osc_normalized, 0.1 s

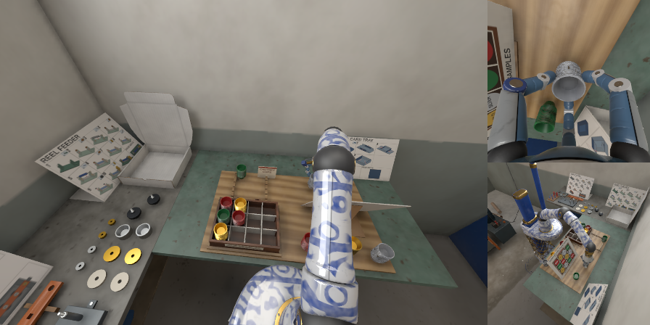R 637 -154 912, 0 0 -100, 97 -24 0, 47, tips 0 -31 146, 27 16 146, -27 16 146. Base. Camera 23 157 1567, 73 6 -68, 8 -100 0

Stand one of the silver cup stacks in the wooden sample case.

[-0.002, 0.013, 0.115, 0.000, 0.000, 0.000, 0.57, 0.000, 0.000, 0.000, -0.003, -0.007, -0.002, 0.000, 0.000, 0.000, 0.000, 0.000, 0.000]
